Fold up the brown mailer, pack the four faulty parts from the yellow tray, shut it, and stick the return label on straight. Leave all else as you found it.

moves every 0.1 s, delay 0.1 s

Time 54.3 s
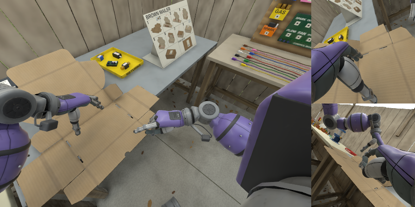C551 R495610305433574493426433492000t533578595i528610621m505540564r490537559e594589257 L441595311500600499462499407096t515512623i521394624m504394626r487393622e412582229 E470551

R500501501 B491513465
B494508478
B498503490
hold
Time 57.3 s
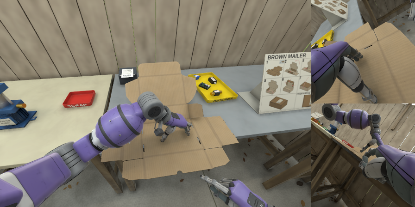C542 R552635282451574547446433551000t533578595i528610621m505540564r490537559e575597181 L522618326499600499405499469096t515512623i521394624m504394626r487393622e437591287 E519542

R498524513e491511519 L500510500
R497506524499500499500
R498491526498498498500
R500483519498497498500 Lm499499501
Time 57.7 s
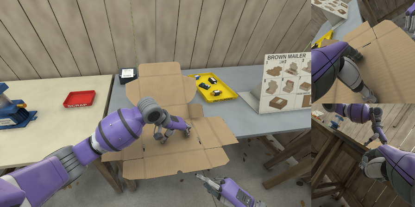C542 R551639289452575545445434551000t533578595i528610621m505540564r490537559e575600189 L522619327502600501405502469096t515512623i521394624m505395625r487393622e436591286 E519542

R502475510497494497500 Lm499498501
R503470507497493496500i500500501
R502468511497492496500i500501500
R501469516496492496500i500504499 Lt500501500
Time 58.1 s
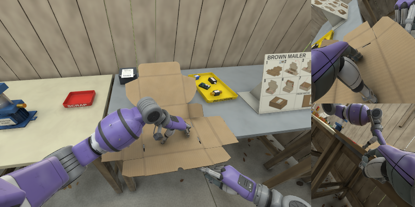C542 R551629293452579538437439548000t533578595i529605623m505540564r490537559e584597194 L522619327502600501405502469096t515512623i521394624m504394625r487393622e436592286 E519542

R501470520496491496500i500503499e519492530
R500472523496493495500i499504498
R498477527496496495500i499504498 L499506499498500503500
R497480530496498494500i500505498
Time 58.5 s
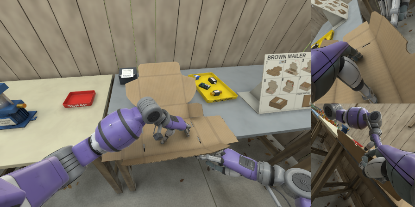C542 R551618301455584528428447545000t533578595i528606623m505540564r490537558e591594207 L522620327502600501405502468096t515513623i521394624m503393625r487393622e436592286 E519542

R497486531495500492500i500507497r499501500 Lm501500501
R497490531494500491500i500508497 Lm502501501
R497494522496501493500i499509497
Ri498508497 Lt501500500
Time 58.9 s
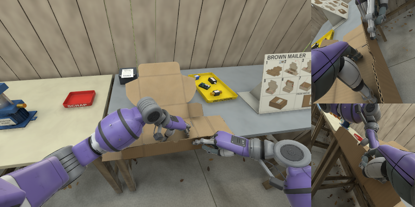C542 R550614312464591522422458547000t533578595i531609622m505540564r490538558e593590221 L522620327501600501405502468096t515513623i521394624m503392625r487393622e436591286 E519542

R500500503i497507497 Lm502502501
hold
Re496503501 Lm503503502
Ri496504499r501500500e486511501 Lt500499500
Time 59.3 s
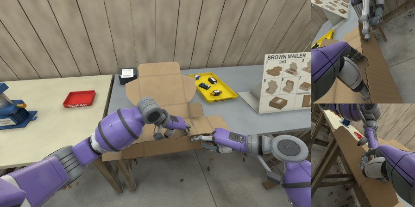C542 R550613312465591522422458547000t533578595i530612620m505540564r490538558e593590221 L522620327501600501405502468096t515513623i521394624m503392625r487393622e436592286 E519542

Re475518503 Lm503504502
Ri496502499e468521505
Ri497502499e466519507
R500502501i497501500e464517509 Lm503505501
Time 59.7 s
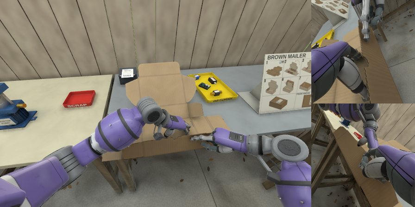C542 R550613312464591522422458547000t533578595i529613620m505540564r490538558e582598223 L522619327502600501405502468096t515512623i521394624m504392625r487393622e436592286 E519542

Ri497500500e464515511
Re471511510 Lt501499500
Lt501498500m503506502
Ri498499501 Lt501497500
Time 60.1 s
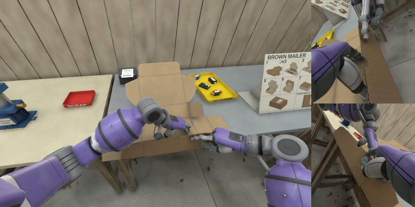C542 R550613312464591522422458547000t533578595i529613620m505540564r490538558e571602226 L522619327501600501405502468096t516512623i521394624m504392625r487393622e436592286 E519542

Ri498498501 Lt500497501
Lt500496501m503507502
Lt500498501
Ri498497501
R505503499499500500500i498496501 Lt500498500m503508502
R516505497498499498500i498496502
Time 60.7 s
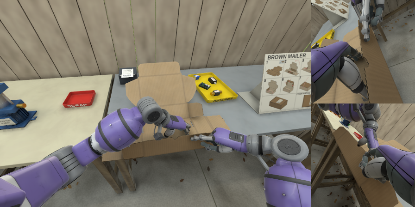C542 R550613312464591522422458547000t533578595i528612621m505540564r490538558e571602226 L522619327501600501405502468096t516509623i521394624m504392625r487393622e436591286 E519542

R526506495498498497500 Lt499499500
R531507495498498497500
R532506496498498497500 Lm503509502
R533504498498498496500e515490506
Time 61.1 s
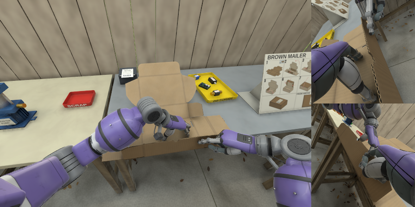C542 R561615310467592519419462545000t533578595i528608622m505540564r490538558e578599227 L522619327502600501405502468096t516509623i521394624m504392625r487393622e436591286 E519542

R532502500498499496500e514490508
R532501501497499496500 Lm503509502
R529500504497498496500
R519494512497498495500i499501499
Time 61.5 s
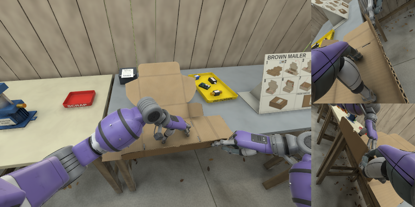C542 R574616310472595515416468544000t533578595i528608623m505540564r490538558e584594231 L522619327502600501405502468096t515508623i521394624m505394625r487393622e436592286 E519542

R505490518497498493500i500501499
R492487520497497493500i500502499
R482487518497496493500i500504498 Lt501500500m501505502
R476489514497496495500 Lm500505502
